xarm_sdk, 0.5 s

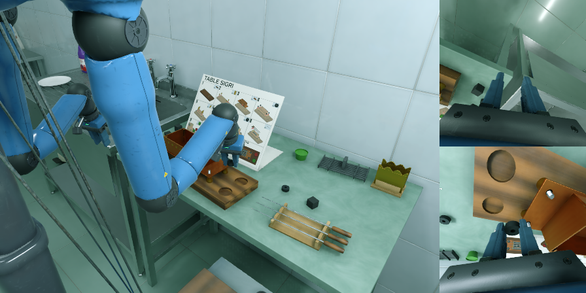R 514 -166 106, 33 10 -94, -32 95 -1, 26. L 356 331 98, 24 6 -97, -22 98 0, 33. Base. Camera -246 -651 704, 70 49 -51, 57 -82 0
right.set_servo_cartesian([514.4, -165.8, 105.9, -179.6, 20.4, -161.3])
right.set_gripper_position(235)
left.set_servo_cartesian([356.5, 331.3, 98.0, 179.7, 14.2, -167.6])
left.set_gripper_position(299)
base.move(0.0, 0.0, 0.0)

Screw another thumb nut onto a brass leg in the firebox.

right.set_servo_cartesian([458.2, -114.9, 128.4, -180.2, 20.1, -145.3])
right.set_gripper_position(136)
left.set_servo_cartesian([356.1, 331.3, 98.2, 179.7, 14.3, -167.6])
base.move(-0.1, 0.0, 0.0)
